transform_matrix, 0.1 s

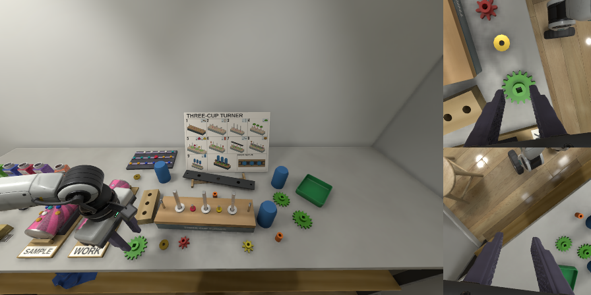R 267 -350 329, 0 0 -100, 61 79 0, 45. L 293 319 72, -1 0 -100, -100 -3 1, 40. Base. Head 10 38. Camera 155 15 571, 78 13 -61, 17 -99 0
right matrix: -0.791 0.612 0.002 0.267 0.612 0.791 0.000 -0.350 -0.002 0.001 -1.000 0.329; gripper: 0.045
left matrix: 0.028 -1.000 -0.007 0.293 -1.000 -0.028 -0.003 0.319 0.003 0.007 -1.000 0.072; gripper: 0.040
base: 0.000 0.000 0.000
head: 0.167 0.662

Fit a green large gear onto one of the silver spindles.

right matrix: -0.791 0.612 0.001 0.267 0.612 0.791 0.000 -0.350 -0.001 0.000 -1.000 0.328
left matrix: 0.029 -1.000 -0.003 0.290 -1.000 -0.029 0.000 0.327 0.000 0.003 -1.000 0.061
head: 0.164 0.662
